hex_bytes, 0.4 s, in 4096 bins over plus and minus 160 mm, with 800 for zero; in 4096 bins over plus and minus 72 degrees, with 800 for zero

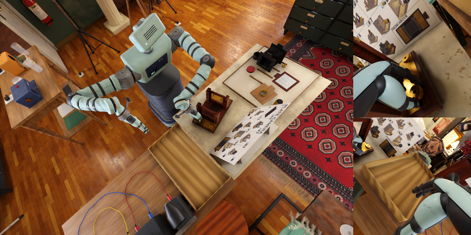R -363 783 319, 0 100 0, 77 0 -64, 81, tips 13 -10 103, 18 89 104, 3 90 105. L -60 999 424, 0 100 0, -91 0 41, 5, tips 2 -27 104, 23 -51 106, 5 -37 59. Base. Camera 1037, -18 89 41, 98 20 0

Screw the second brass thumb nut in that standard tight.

8008008008008008000008008008008008008008008008008007FF805800800800E377B18B681884F758820800800800800800800
